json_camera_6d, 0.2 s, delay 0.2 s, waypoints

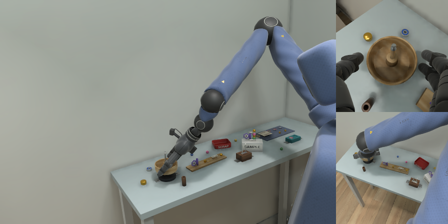R -2 226 1230, -54 70 46, 36 -31 88, 118, tips 0 -71 177, 15 70 178, -15 69 178. Camera 1505, -8 -95 -30
{"arm": {"position": [-0.002, 0.226, 1.230], "rotation": [-0.761, -0.644, 0.085, 0.359, -0.307, 0.882], "gripper": 0.118, "thumb": [0.000, -0.071, 0.177], "index": [0.015, 0.070, 0.178], "middle": [-0.015, 0.069, 0.178]}}

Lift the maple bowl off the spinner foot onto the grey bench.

{"arm": {"position": [-0.002, 0.226, 1.230], "rotation": [-0.760, -0.644, 0.085, 0.358, -0.306, 0.882], "gripper": 0.105, "thumb": [0.000, -0.063, 0.177], "index": [0.015, 0.066, 0.178], "middle": [-0.015, 0.065, 0.178]}}
